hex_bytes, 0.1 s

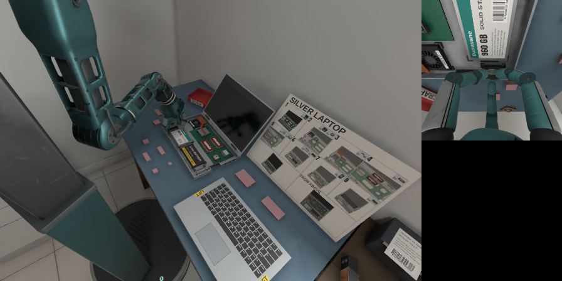R -131 589 658, -12 97 23, -99 -11 -5, 20, tips 0 -17 150, 15 9 150, -17 10 152. Base. Camera 1419, 6 72 69, 100 -8 0

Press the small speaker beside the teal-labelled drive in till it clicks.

7FE80380D800800800DA4800800800800800800800800800800800800
